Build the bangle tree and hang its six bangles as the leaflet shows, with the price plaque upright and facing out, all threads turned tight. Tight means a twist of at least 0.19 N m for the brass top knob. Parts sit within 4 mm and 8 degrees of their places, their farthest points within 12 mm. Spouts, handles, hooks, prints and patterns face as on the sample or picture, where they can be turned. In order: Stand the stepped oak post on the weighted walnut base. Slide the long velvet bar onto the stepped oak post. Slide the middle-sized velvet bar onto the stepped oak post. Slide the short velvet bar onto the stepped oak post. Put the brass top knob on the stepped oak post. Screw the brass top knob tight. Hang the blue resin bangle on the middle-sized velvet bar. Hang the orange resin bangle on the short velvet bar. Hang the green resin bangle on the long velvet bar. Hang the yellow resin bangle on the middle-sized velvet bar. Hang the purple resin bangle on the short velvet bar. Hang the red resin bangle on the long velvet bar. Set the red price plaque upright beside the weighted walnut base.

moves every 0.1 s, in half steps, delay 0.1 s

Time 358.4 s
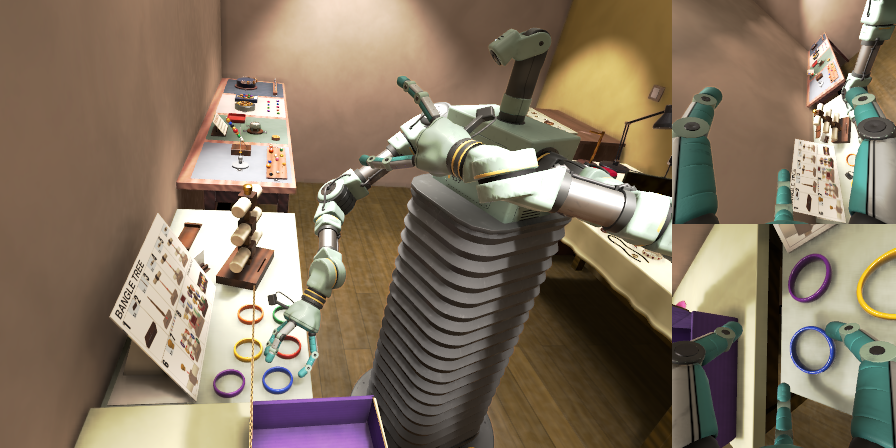C529 R488702436460567438536574557103t500440647i552530647m448530647e516641540 L534554435453507588582540541142t500582647i571459647m429459647e631559373

hold
R498510498
R494524492498500500500
R492532490
R492532490
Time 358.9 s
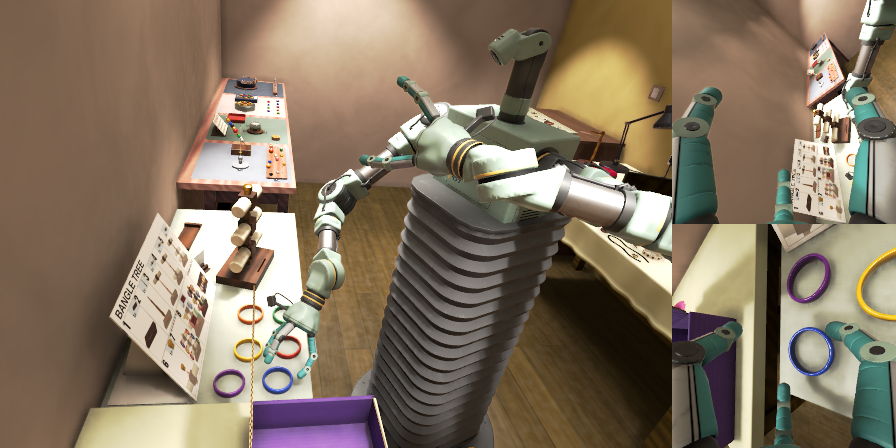C529 R488704436460567438536574557103t500440647i552530647m448530647e517642539 L534554435453507588582540541142t500582647i571459647m429459647e631559373

R494528492
R496526492
R496522494
R496518496t500507500i497498500m504498500
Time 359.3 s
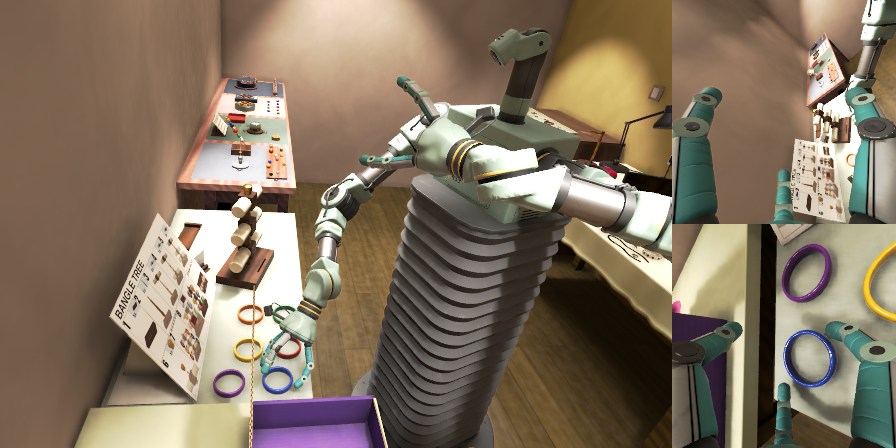C529 R486710433460567437536574557103t500440647i552530647m448530647e519643535 L534554435452507588582540541142t500582647i571459647m429459647e631559373

R498512498t500508500i490494500m511494500
R500506500t500508500
R502504502t500499500i499499500m501499500
R502502504t500503500i496498500m504498500
